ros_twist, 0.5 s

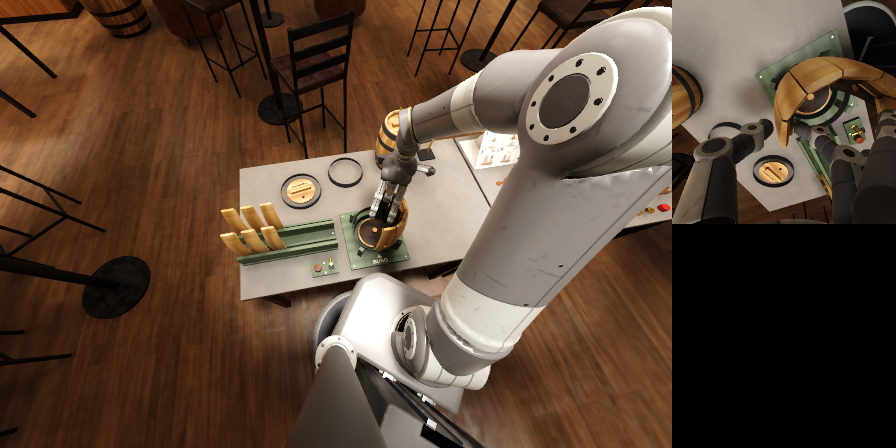R 468 226 253, 0 2 -100, -99 -15 0, 28, tips 0 -27 176, 30 121 160, 0 25 178, -30 119 162. Base. Camera -7 185 917, 37 20 -91, 47 -88 0

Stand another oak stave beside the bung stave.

twist: {linear: {x: -0.037, y: 0.035, z: 0.077}, angular: {x: 0.00, y: 0.00, z: -0.13}}
gripper: {position: 0.029}
thumb: {thumb_x: 0.000, thumb_y: -0.002, thumb_z: -0.001}
index: {index_x: 0.000, index_y: 0.002, index_z: 0.000}
middle: {middle_x: 0.000, middle_y: 0.000, middle_z: 0.000}
ring: {ring_x: 0.000, ring_y: 0.005, ring_z: -0.004}
cmd_vel: {linear: {x: 0.000, y: 0.000}, angular: {z: 0.000}}
